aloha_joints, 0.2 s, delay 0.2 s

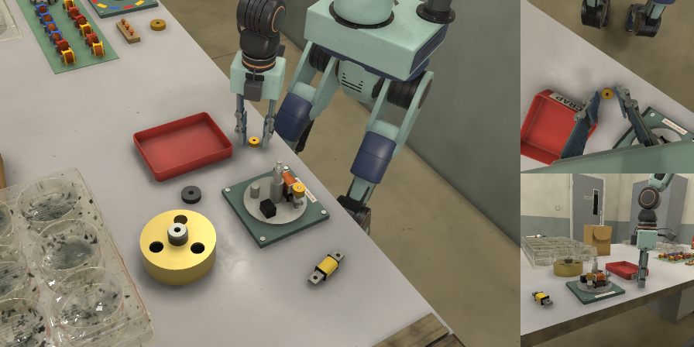R joints 11 29 8 129 -11 23 -18, 396 -25 25, -1 0 -100, -41 91 0, 36. Torso joints 319. Base. Camera 1084 451 755, -59 -39 -71, -59 80 5
[0.196, 0.499, 0.148, 2.250, -0.187, 0.409, -0.320, 0.26, 0.319, 0.000, 0.000, 0.000]

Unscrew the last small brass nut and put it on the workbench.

[0.188, 0.466, 0.138, 2.253, -0.155, 0.436, -0.272, 0.26, 0.319, 0.000, 0.000, 0.000]
